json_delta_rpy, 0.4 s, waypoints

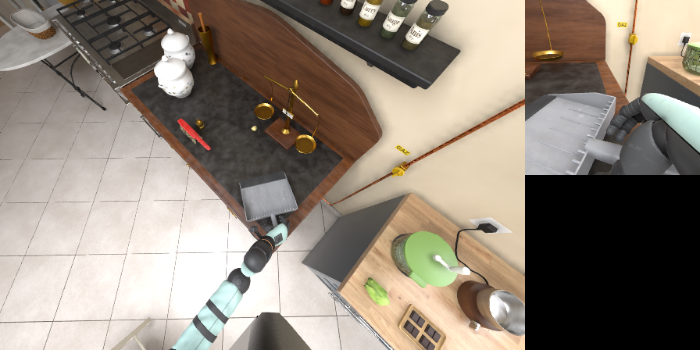R 343 68 50, 26 46 -85, 87 -50 0, 49, tips 15 14 125, 23 78 125, 5 78 125, -14 78 122, -35 79 110. Base. Camera 239 40 865, 26 26 -93, 71 -70 0

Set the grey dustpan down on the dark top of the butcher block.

{"arm": {"position": {"x": 0.1, "y": 0.0, "z": -21.7}, "grip": 0.37, "thumb": {"thumb_x": 0.0, "thumb_y": 6.4, "thumb_z": 0.0}, "index": {"index_x": -0.3, "index_y": -7.8, "index_z": 0.0}, "middle": {"middle_x": 0.0, "middle_y": -8.1, "middle_z": 0.0}, "ring": {"ring_x": 0.3, "ring_y": -8.0, "ring_z": 0.0}, "little": {"little_x": 1.3, "little_y": -5.6, "little_z": 0.0}}}
